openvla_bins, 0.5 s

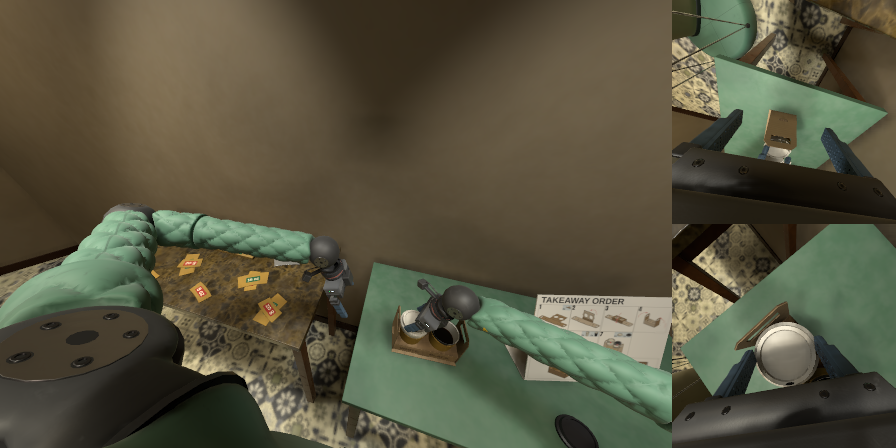R 267 320 758, -30 54 79, 68 -46 57, 81. L 35 238 727, 33 78 54, 21 -61 76, 110. Base. Camera 875, 0 -78 -63

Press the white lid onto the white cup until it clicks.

127 134 133 128 128 128 179 128 128 128 128 128 128 254 128 128 128
